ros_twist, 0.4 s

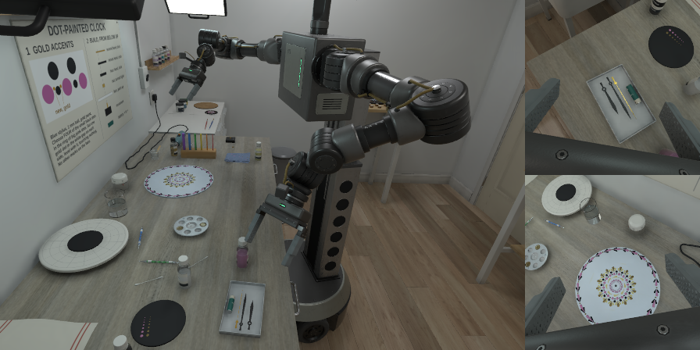R 547 -212 1124, 57 42 -71, 60 -80 0, 110. L 367 596 949, 52 37 -77, 53 -85 -5, 110. Base. Camera 533 1137 1436, -23 -86 -46, -97 23 5

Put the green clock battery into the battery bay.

right_twist: {linear: {x: -0.002, y: -0.214, z: -0.095}, angular: {x: -0.02, y: 0.05, z: -0.35}}
right_gripper: {position: 0.110}
left_twist: {linear: {x: 0.124, y: 0.063, z: -0.113}, angular: {x: 0.04, y: 0.29, z: -0.94}}
left_gripper: {position: 0.110}
cmd_vel: {linear: {x: 0.000, y: 0.000}, angular: {z: 0.000}}
